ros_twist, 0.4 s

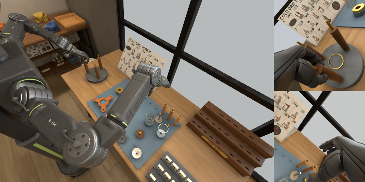R 519 -441 336, 0 0 -100, 100 0 0, 81, tips 13 -10 103, 18 89 104, 3 90 105, -11 90 102, -24 88 86. L 419 215 148, -2 1 -100, -92 39 3, 18, tips 13 -25 104, 20 -56 105, 5 -57 105, -9 -34 52, -18 -33 47. Base. Camera 169 -658 820, 44 44 -78, 74 -67 3

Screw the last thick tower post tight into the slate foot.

right_twist: {linear: {x: 0.000, y: -0.001, z: -0.001}, angular: {x: 0.00, y: 0.00, z: 0.00}}
right_gripper: {position: 0.081}
right_thumb: {thumb_x: 0.000, thumb_y: 0.000, thumb_z: 0.000}
right_index: {index_x: 0.000, index_y: 0.000, index_z: 0.000}
right_middle: {middle_x: 0.000, middle_y: 0.000, middle_z: 0.000}
right_ring: {ring_x: 0.000, ring_y: 0.000, ring_z: 0.000}
right_little: {little_x: 0.000, little_y: 0.000, little_z: 0.000}
left_twist: {linear: {x: 0.004, y: -0.001, z: 0.002}, angular: {x: -0.01, y: -0.01, z: -1.72}}
left_gripper: {position: 0.004}
left_thumb: {thumb_x: 0.000, thumb_y: 0.000, thumb_z: 0.000}
left_index: {index_x: 0.000, index_y: 0.000, index_z: 0.000}
left_middle: {middle_x: 0.000, middle_y: 0.000, middle_z: 0.000}
left_ring: {ring_x: 0.001, ring_y: 0.001, ring_z: -0.008}
left_little: {little_x: -0.001, little_y: 0.000, little_z: -0.007}
cmd_vel: {linear: {x: 0.000, y: 0.000}, angular: {z: 0.000}}
